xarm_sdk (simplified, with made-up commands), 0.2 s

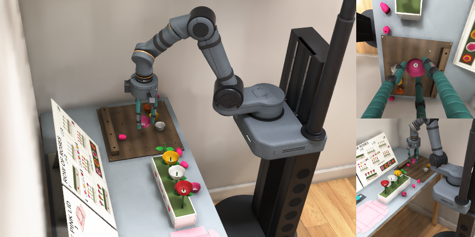R 503 -111 113, 1 -1 -100, 66 75 -1, 52. Base. Camera 821 1331 1332, -23 -74 -63, -96 27 5
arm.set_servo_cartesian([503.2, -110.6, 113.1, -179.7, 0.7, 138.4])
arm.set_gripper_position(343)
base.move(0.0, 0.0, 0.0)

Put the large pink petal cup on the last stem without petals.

arm.set_servo_cartesian([489.6, -55.6, 140.1, -179.5, 0.0, 138.4])
arm.set_gripper_position(311)
base.move(0.0, 0.1, 0.0)
